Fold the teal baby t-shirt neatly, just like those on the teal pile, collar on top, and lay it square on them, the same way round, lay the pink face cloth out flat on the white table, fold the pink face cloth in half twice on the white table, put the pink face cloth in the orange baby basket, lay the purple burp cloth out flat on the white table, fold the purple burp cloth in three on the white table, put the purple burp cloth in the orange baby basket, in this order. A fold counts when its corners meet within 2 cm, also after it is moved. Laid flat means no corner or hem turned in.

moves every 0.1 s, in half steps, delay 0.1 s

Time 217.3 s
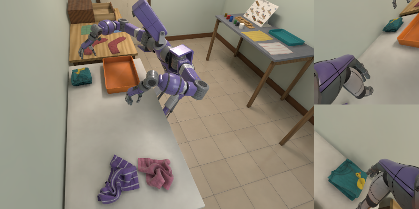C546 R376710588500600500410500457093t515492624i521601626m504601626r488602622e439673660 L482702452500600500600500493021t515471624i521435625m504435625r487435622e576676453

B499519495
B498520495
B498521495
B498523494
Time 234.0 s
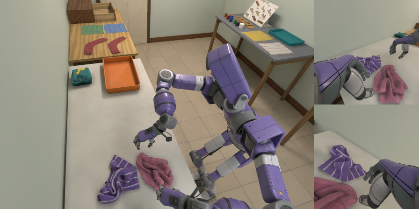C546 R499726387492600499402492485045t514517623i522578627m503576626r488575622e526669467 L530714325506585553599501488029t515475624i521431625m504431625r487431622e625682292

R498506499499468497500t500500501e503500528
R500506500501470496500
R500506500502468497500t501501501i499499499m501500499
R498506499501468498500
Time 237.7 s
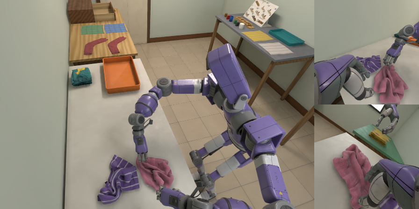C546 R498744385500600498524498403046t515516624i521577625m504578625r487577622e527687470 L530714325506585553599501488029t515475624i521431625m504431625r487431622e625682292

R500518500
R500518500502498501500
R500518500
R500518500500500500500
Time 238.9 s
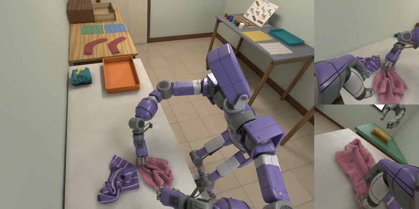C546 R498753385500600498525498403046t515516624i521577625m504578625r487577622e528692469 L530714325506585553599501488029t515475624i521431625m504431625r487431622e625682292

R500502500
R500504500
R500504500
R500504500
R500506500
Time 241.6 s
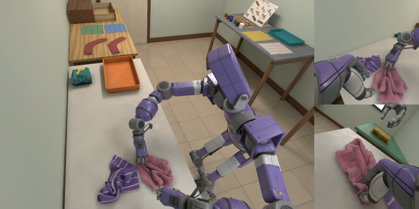C546 R498754384500600498525498403020t515526625i521561626m504561626r487556622e528693469 L530714325506585553599501488029t515475624i521431625m504431625r487431622e625682292

Rt500508500i499494500m500494500r500494500
Rt500508499i499493499m500494499r501494500
Rt500509499i500493499m500494499
Rt501509499i500493499m500494500
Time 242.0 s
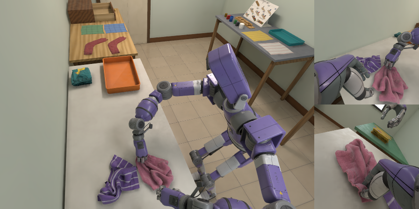C546 R498754384500600498525498403007t514533625i521554626m504555626r487549622e528693469 L530714325506585553599501488029t515475624i521431625m504431625r487431622e625682292

Rt501504499
Ri500494498m500494499
R501506503t501514497i499494498m500496498
Rt503527491i498488495m501494496
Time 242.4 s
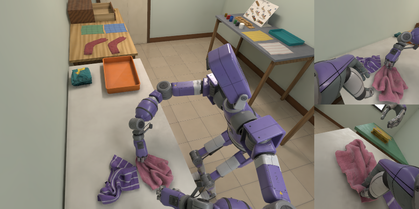C546 R498754384500600498525498403003t515532626i521551626m504551626r488547622e528693469 L530714325506585553599501488029t515475624i521431625m504431625r487431622e625682292

Rt504538483i497481491m501491494
Rt505540481i498478490m501489494
R500508500
hold
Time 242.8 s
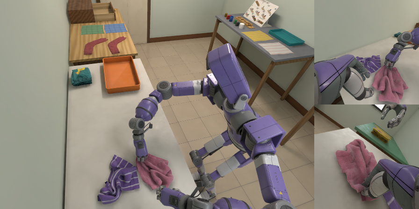C546 R498754385500600498525498403000t514536625i522551626m504551626r488547622e528693469 L530714325506585553599501488029t515475624i521431625m504431625r487431622e625682292

R500506500i497478489
Rt505540481m502489494
hold
hold
hold
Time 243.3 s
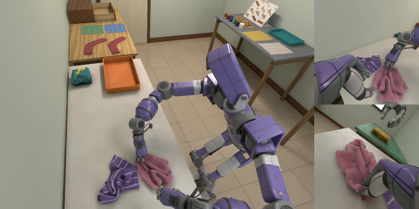C546 R498754385500600498525498403000t515536626i522551626m506551626r488547622e528693469 L530714325506585553599501488029t515475624i521431625m504431625r487431622e625682292

hold
R502496501
R502486501 L500500500503498499500
R503474502500502500500
R503466502498504499500 L500500500503498499500
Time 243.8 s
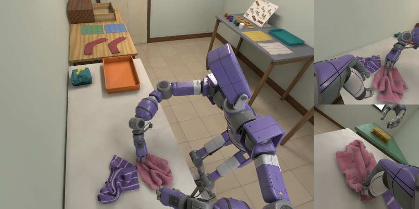C546 R498752385500600499525499403000t515536626i522551626m507551626r488547622e528692469 L530714325506584553599501489029t515475624i521431625m504431625r487431622e625682292

R502460504498504499500 L500500500503498499500
R501456506498504499500 L498500499506496499500
R504452505498506499500 L498500499506496499500
R504454505498506499500 L500500500506496499500
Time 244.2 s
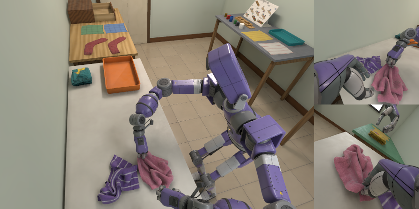C546 R499744385501600498522497403000t515536626i522551626m507551626r488547622e527689472 L530714325505583556600500491029t515475624i521431625m504431625r487431622e626683292

R503454507498506499500e499472516 L499500502506496499500
R502456508498508499500e499472516 L499500502507496500500
R499454509497508501500e501474520 L499500502507496500500
R500454507496508499500e503478521 L499500502508494498500
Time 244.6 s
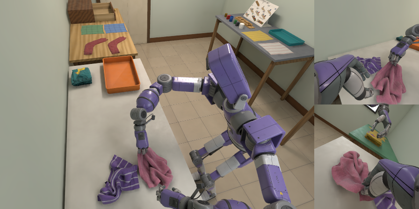C546 R500735387501600496517496402000t515536626i522551626m507551626r488547622e527683476 L530714325504580559600500494029t515475624i521431625m504431625r487431622e626683292

R502454508497510498500 L498500503508494498500
R501454510498510499500 L498500503510494499500
R500456512497510501500 L498498503509494501500
R500456512496512499500 L497498505509494501500
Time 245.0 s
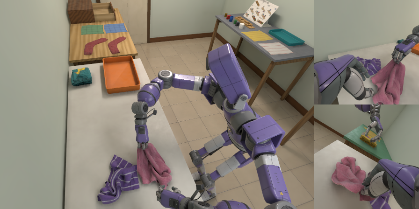C546 R500725389501600494511494401000t515536626i522551626m507551626r488547622e528679480 L529713326502577564600500498029t515475624i521431625m504431625r487431622e627683292

R501456510496512499500 L497500505509494501500
R500454512497512501500 L495500504510494499500
R500456512498510499500 L497500505510494499500
R498454513497512498500e506472516 L496500507510492499500
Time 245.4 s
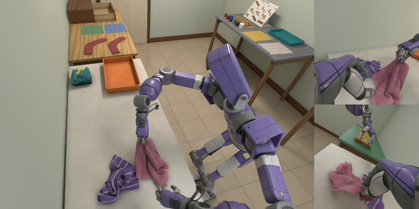C546 R500716391500600491503491400000t515537626i522551626m507552626r488547622e529675485 L529713327499572569600500502029t515475624i521431625m504431625r487431622e628684292

R501456513496512499500 L496500507509492501500
R501454513497512501500 L496500507511494502500
R501458513497512501500 L496500507512494500500
R498456513497512501500 L496500507510494499500
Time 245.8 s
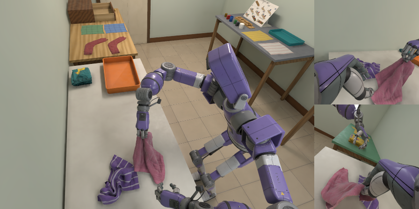C546 R500707393500599489494489401000t515537626i522551626m507552626r488547622e531670489 L528713329495567574600500507029t515475624i521431625m504431625r487431622e629684292

R498456513497512501500 L496500507509494501500
R498454513497512501500 L496502509509494501500
R498454513496512499500 L496502509509494501500
R498456513496512499500 L496502509509494501500
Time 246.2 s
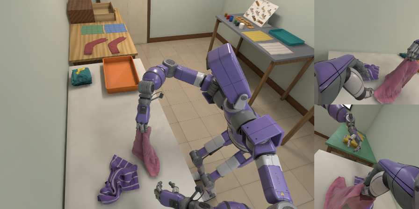C546 R500697396498599487485487402000t514537625i522551626m507552626r488547622e533666492 L526713331491561578599500511029t515475624i521431625m504431625r487431622e629685292

R500456514497512501500e512474515 L495502508509494501500
R500456514497512501500 L495502511509494501500
R500456514497512501500 L494502513511496502500
R498456513497512501500 L494502513511496502500
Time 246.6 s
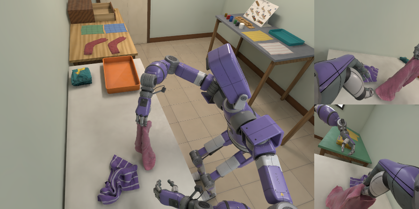C546 R499688399497599484477484404000t514537625i522551626m507552626r488547622e535662495 L525713333487556582599499515029t515475624i521431625m504431625r487431622e630686292

R498456513496512502500 L493504515508494503500
R497456515496512502500 L495504516508494503500
R499456516497514501500 L495504516509494501500
R499456516497514501500 L494504517509496501500
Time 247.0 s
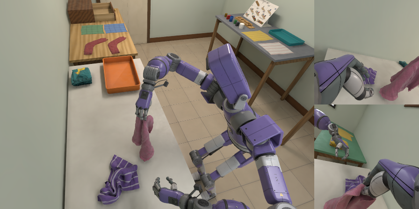C546 R499679402494598482469481407000t514537625i522551626m507552626r488547622e537659498 L524713336483551585598500519029t515475624i521431625m504431625r487431622e630687292

R499456516496512502500e514476511 L494504517509496501500
R498456518496512502500 L492504519511494502500
R499456516497514501500 L492504519511494502500
R499456516497514501500 L492506519508494503500
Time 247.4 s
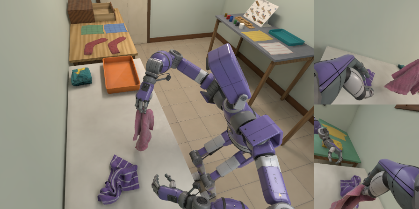C546 R499670405491598480461479411000t514537625i522551626m507552626r488547622e539654500 L522714339480544587597500522029t515475624i521431625m504431625r487431622e629688292

R498458518496514502500 L492506519508496503500
R498458518496514502500 L492506519508496503500
R497462515497512501500 L492504519508496503500
R497466512499510502500 L494504517508496503500
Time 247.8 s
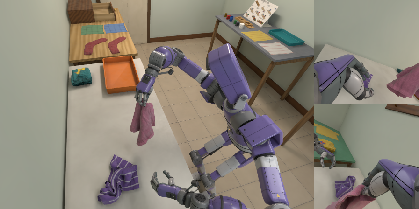C546 R498661409488597479452476416000t514537625i522551626m507552626r488547622e542651501 L521715344476539589597500526029t515475624i521431625m504431625r487431622e628690292

R498474511499508502500 L494504513506496502500
R500482507499506502500 L496502509504498501500
R499490504
hold
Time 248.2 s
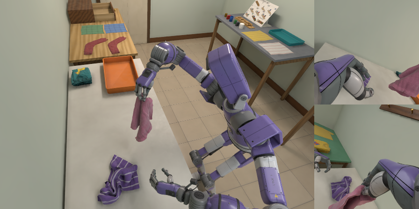C546 R498655411486597479447474419000t513537625i522551626m507553626r488547622e543649502 L519715346474534590596500528029t515475624i521431625m504431625r487431622e627692293

hold
hold
hold
hold
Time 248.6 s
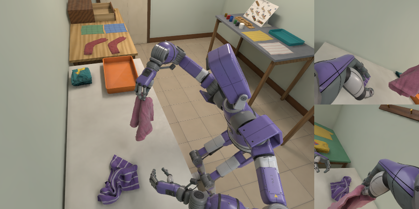C546 R498655411486597479447474419000t513537625i522551626m507553626r488547622e543649502 L519715347474534590596500528029t515475624i521431625m504431625r487431622e627692293

hold
hold
hold
hold
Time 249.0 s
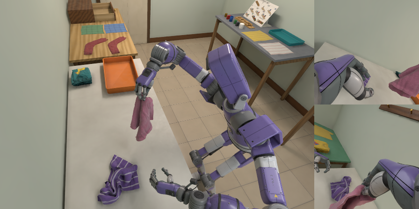C546 R498655411486597479447474419000t513537625i522551626m507553626r488547622e543649502 L519715347474534590596500528029t515475624i521431625m504431625r487431622e627692293

hold
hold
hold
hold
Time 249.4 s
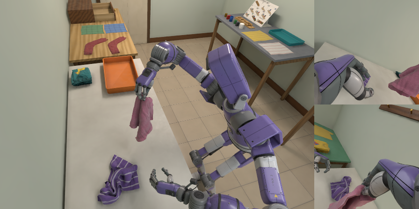C546 R498655411486597479447474419000t513537625i522551626m507553626r488547622e543649502 L519715347474534590596500528029t515475624i521431625m504431625r487431622e627692293

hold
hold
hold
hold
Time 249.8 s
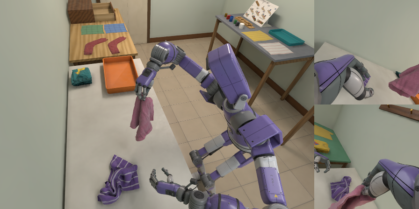C546 R498655411486597479447474419000t513537625i522551626m507553626r488547622e543649502 L519715347474534590596500528029t515475624i521431625m504431625r487431622e627692293

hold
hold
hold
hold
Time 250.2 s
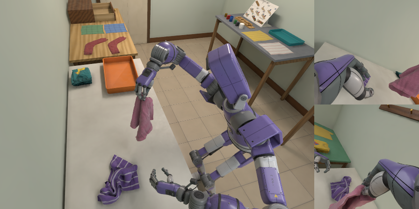C546 R498655411486597479447474419000t513537625i522551626m507553626r488547622e543649502 L519715347474534590596500528029t515475624i521431625m504431625r487431622e627692293

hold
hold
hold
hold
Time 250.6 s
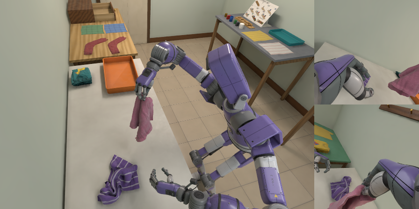C546 R498655411486597479447474419000t513537625i522551626m507553626r488547622e543649502 L519715347474534590596500528029t515475624i521431625m504431625r487431622e627692293

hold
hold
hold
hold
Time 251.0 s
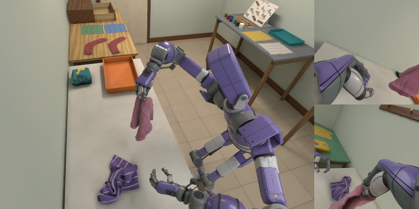C546 R498655411486597479447474419000t513537625i522551626m507553626r488547622e543649502 L519715347474534590596500528029t515475624i521431625m504431625r487431622e627692293

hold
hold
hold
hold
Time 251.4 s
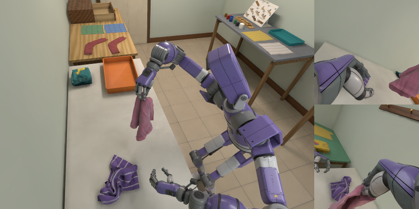C546 R498655411486597479447474419000t513537625i522551626m507553626r488547622e543649502 L519715347474534590596500528029t515475624i521431625m504431625r487431622e627692293

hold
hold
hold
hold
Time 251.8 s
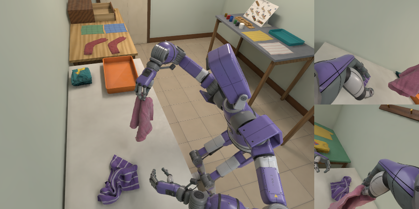C546 R498655411486597479447474419000t513537625i522551626m507553626r488547622e543649502 L519715347474534590596500528029t515475624i521431625m504431625r487431622e627692293

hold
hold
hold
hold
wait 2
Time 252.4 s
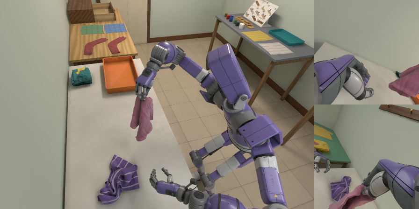C546 R498655411486597479447474419000t513537625i522551626m507553626r488547622e543649502 L519715347474534590596500528029t515475624i521431625m504431625r487431622e627692293

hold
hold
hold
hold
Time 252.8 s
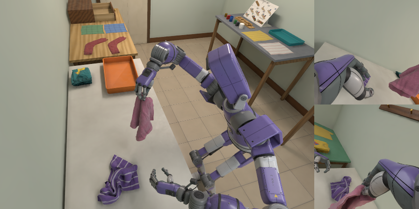C546 R498655411486597479447474419000t513537625i522551626m507553626r488547622e543649502 L519715347474534590596500528029t515475624i521431625m504431625r487431622e627692293

R500500500500504500500 L501500503500498500500t500503500i500497500m500497500r500497500
R499500502501508498500 L500500507502496501500t500509500i500491500m500492500r500491500
R496500502501512498500 L500498512502494501500t500514500i500486500m500487500r500488500
R494500501503516499500e496502495 L500498514502494501500r500489500
R494500501503520499500 L501496517502494501500i500494500
